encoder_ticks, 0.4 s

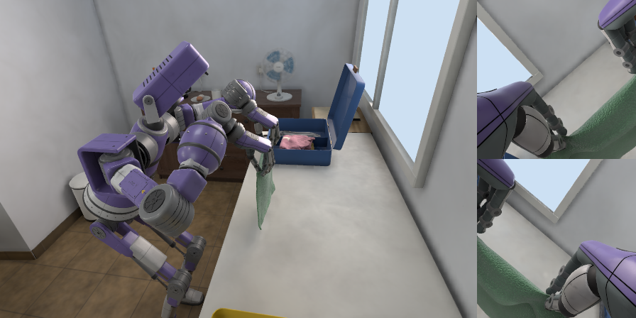R joints 122 40 -61 122 64 -99 63, 504 -85 241, 11 1 -99, 98 17 11, 0, tips 16 36 125, 22 51 126, 1 51 125, -12 47 121. L joints 125 39 -64 122 64 -100 67, 502 76 240, 10 0 -99, -98 14 -10, 0, tips 14 -38 125, 22 -52 126, 3 -51 125, -12 -47 122. Torso joints 341. Base. Camera 631 -801 690, -24 84 -49, 97 23 -7
3438,2507,1357,3441,2779,923,2761,0,16,36,125,22,51,126,1,51,125,-12,47,121,3465,2488,1324,3438,2780,914,2805,0,14,-38,125,22,-52,126,3,-51,125,-12,-47,122,341,0,0,2048

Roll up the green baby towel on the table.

3397,2521,1335,3474,2737,936,2779,0,20,74,105,19,27,114,5,40,119,-12,47,122,3422,2502,1302,3475,2731,932,2824,0,20,-76,104,18,-28,114,5,-41,120,-12,-47,122,341,0,0,2048
